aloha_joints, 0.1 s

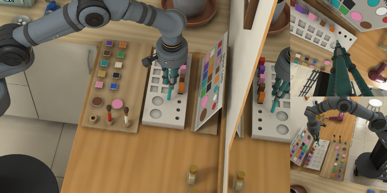R joints -5 21 54 62 -20 72 -83, 686 -126 143, 4 -1 -100, 72 -69 3, 16. Torso joints 793. Base. Camera 237 -1028 1477, 21 54 -82, 94 -35 1
[-0.081, 0.371, 0.943, 1.088, -0.347, 1.259, -1.449, 0.13, 0.793, 0.000, 0.000, 0.000]

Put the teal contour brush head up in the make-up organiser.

[0.014, 0.254, 1.061, 0.843, -0.389, 1.396, -1.479, 0.08, 0.793, 0.000, 0.000, -0.001]
